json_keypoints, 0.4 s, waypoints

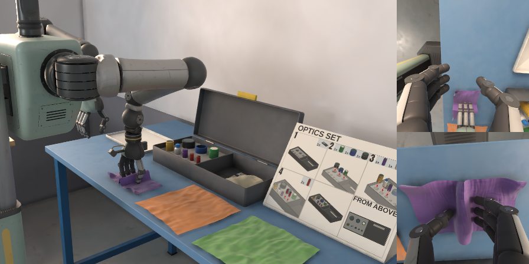R 379 -24 18, 0 1 -100, 4 100 1, 37, tips 0 -26 144, 23 29 146, 0 29 146, -23 29 146. L 363 226 141, 0 0 -100, 100 -5 0, 52, tips 0 36 145, 23 -34 147, 0 -34 147, -23 -34 147. Base. Camera -431 -1202 647, 66 69 -30, 72 -69 2
{"right": {"points": [379.2, -25.4, 137.6, 377.8, -52.6, 17.3, 379.9, 4.6, 18.0], "thumb": [0.0, -26.4, 143.6], "index": [23.0, 28.8, 146.1], "middle": [0.0, 28.6, 146.1], "ring": [-23.0, 28.6, 145.8]}, "left": {"points": [362.5, 226.7, 261.5, 398.3, 224.8, 141.5, 326.8, 228.2, 141.5], "thumb": [0.0, 35.6, 145.4], "index": [23.0, -33.9, 146.8], "middle": [0.0, -33.7, 147.1], "ring": [-23.0, -34.1, 146.9]}, "base": [0.0, 0.0, 0.000]}

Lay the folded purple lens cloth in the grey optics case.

{"right": {"points": [378.9, -30.2, 135.5, 377.3, -58.5, 15.3, 379.5, -0.2, 15.7], "thumb": [0.0, -28.1, 145.0], "index": [23.0, 28.0, 146.5], "middle": [0.0, 28.5, 146.7], "ring": [-23.0, 28.8, 146.6]}, "left": {"points": [362.7, 226.6, 261.4, 398.7, 224.7, 141.4, 326.7, 228.2, 141.3], "thumb": [0.0, 35.5, 145.4], "index": [23.0, -33.6, 146.8], "middle": [0.0, -33.6, 147.0], "ring": [-23.0, -33.6, 146.9]}}
